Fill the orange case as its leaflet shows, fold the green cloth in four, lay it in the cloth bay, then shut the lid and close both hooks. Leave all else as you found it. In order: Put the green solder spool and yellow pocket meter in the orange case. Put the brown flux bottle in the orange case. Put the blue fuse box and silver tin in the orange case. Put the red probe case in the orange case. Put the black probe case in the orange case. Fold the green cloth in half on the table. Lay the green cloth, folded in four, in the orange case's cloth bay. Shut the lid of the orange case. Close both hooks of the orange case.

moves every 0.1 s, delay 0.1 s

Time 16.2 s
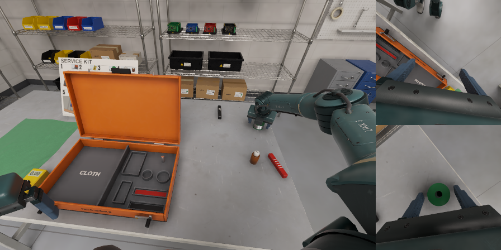C539 R588637416525588541586500449074e581554327 L414595283500600500409500459110e367542225 E476540

hold
R500500500500500500496
hold
R500500500500500500496
hold
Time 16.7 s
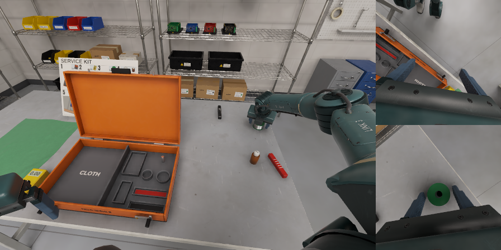C539 R588637416525588541586500449064e581554327 L414595283500600500409500459110e367542225 E476540

R500500500500500500496
hold
R500500500500500500496
hold
R500500500500500500496
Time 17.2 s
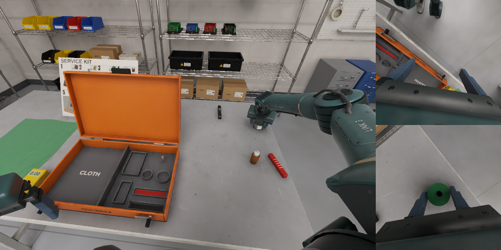C539 R588637416525588541586500449055e581554327 L414595283500600500409500459110e367542225 E476540

hold
R500500500500500500496
hold
R500500500500500500496
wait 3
E509500
E532500
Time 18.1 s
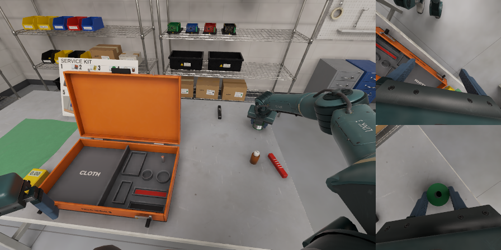C539 R588637416525588541586500448049e582554327 L414595283500600500409500459110e367542225 E476540

E561500
E583500
E584500
E563500
hold
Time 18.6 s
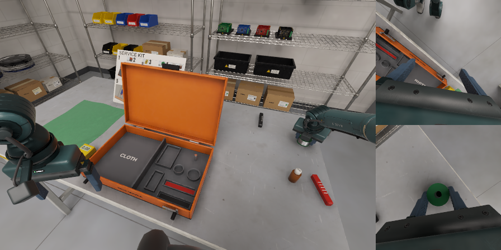C539 R638637381536588532567500426049e606554298 L433595305500600500401500487110e371542263 E493540

hold
hold
hold
hold
hold
R500488500
